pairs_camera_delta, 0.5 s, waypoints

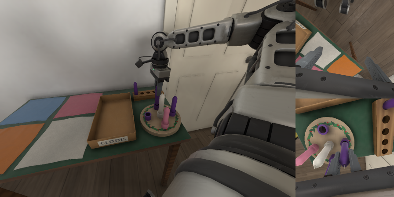R 49 -34 474, 0 82 58, -25 -56 79, 21. L -346 69 93, 0 81 58, -73 40 -55, 110. Base. Head -43 36. Camera 1116, 0 -81 -58

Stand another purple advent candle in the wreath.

R: position x=+0 y=+15 z=+11 rotation rx=-0.1 ry=-0.2 rz=+0.2 grip=-6 | base forward=+0 left=+0 turn_left=+0.0 | head pan=+0.1 tilt=+0.1
